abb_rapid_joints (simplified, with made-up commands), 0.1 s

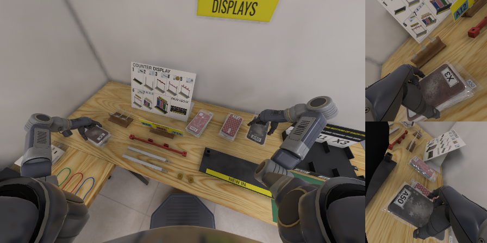R joints 40 40 2 76 40 -116 -80, 462 -397 123, 0 0 -100, 55 83 0, 59, tips 15 -3 125, 15 98 126, 6 45 63, -10 43 56, -22 41 51. L joints 68 54 -50 47 72 -73 -69, 500 528 33, 0 0 -100, -88 48 0, 59, tips 15 6 124, 15 -94 125, 6 -44 70, -10 -40 62, -21 -40 55. Torso joints 603. Base. Head 0 53. Camera 108 0 656, 60 0 -80, 0 -100 0
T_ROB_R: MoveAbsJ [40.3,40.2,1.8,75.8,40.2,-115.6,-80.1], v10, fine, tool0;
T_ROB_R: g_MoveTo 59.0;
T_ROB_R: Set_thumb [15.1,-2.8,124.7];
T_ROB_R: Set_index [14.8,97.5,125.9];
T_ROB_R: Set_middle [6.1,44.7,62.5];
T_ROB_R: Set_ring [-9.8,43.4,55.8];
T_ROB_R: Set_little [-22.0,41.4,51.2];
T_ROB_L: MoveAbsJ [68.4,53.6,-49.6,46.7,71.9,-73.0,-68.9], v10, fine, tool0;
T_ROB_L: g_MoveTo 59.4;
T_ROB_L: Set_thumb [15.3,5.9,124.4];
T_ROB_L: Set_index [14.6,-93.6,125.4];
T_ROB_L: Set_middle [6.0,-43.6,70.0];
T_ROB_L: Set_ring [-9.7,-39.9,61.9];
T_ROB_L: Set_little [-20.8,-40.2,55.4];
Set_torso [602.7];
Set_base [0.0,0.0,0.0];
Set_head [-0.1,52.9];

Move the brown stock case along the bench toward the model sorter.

T_ROB_R: g_MoveTo 44.0;
T_ROB_R: Set_thumb [15.2,5.2,125.7];
T_ROB_R: Set_index [15.0,89.9,127.8];
T_ROB_R: Set_middle [6.1,44.8,62.4];
T_ROB_R: Set_ring [-9.9,42.8,55.9];
T_ROB_R: Set_little [-21.3,40.5,52.0];
T_ROB_L: MoveAbsJ [68.8,53.9,-49.5,47.8,71.7,-73.8,-68.0], v50, fine, tool0;
T_ROB_L: g_MoveTo 44.4;
T_ROB_L: Set_thumb [15.3,-4.3,126.3];
T_ROB_L: Set_index [15.0,-84.0,126.5];
T_ROB_L: Set_middle [6.0,-43.5,68.0];
T_ROB_L: Set_ring [-9.7,-39.9,59.4];
T_ROB_L: Set_little [-20.5,-40.2,54.3];
Set_head [0.1,52.9];
